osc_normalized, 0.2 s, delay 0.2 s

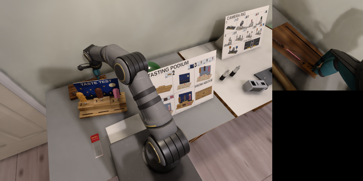R 574 139 84, -42 5 -90, 90 -10 -43, 0, tips 13 33 104, 14 44 105, 5 38 54. Base. Head -23 55. Camera 6 131 722, 52 -22 -82, -39 -92 0

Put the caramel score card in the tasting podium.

[-0.062, 0.078, 0.311, -0.057, -0.012, -0.008, 1.00, 0.000, 0.000, 0.000, 0.000, 0.000, 0.000, 0.000, 0.000, 0.000, 0.000, 0.000, 0.000, 0.000, 0.000]
